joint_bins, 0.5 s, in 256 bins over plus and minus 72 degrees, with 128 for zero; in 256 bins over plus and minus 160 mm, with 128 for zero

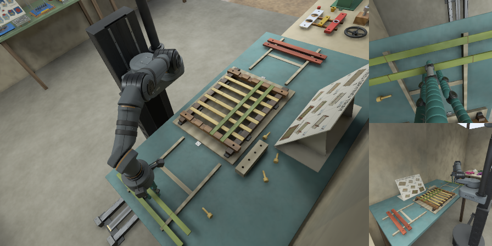R joints -13 70 61 56 -20 73 -18, 481 -379 40, 1 0 -100, -87 -50 -1, 30. Torso joints 763. Base. Camera 897 -393 869, -53 33 -78, 70 69 -18

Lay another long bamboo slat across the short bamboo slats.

91 158 111 155 132 116 116 40 128 128 128 128
